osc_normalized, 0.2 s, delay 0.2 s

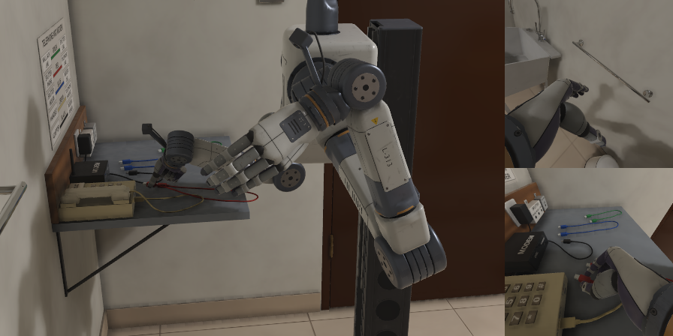R 493 -281 818, 58 -15 -80, -25 -97 0, 3, tips 15 33 124, 16 58 126, 7 44 65, -10 40 58, -21 40 52. L 242 502 1167, 72 -39 -57, -43 -90 8, 96, tips 15 12 123, 21 -106 124, 4 -106 125, -13 -107 122, -28 -104 102. Base. Camera 202 1430 1499, 0 -94 -35, -100 0 -2

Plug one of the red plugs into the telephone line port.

[-0.018, 0.034, -0.027, -0.002, 0.001, 0.208, 1.00, 0.000, 0.000, 0.000, 0.000, 0.000, 0.000, 0.000, -0.001, 0.007, 0.002, 0.003, 0.006, -0.002, 0.005, 0.006, 0.000, 0.000, 0.000, 0.000, 0.000, 0.000, -1.00, 0.000, 0.000, 0.000, 0.000, 0.000, 0.000, 0.000, 0.000, 0.000, 0.000, 0.000, 0.000, 0.000, 0.000, 0.000, 0.000, 0.000, 0.000]
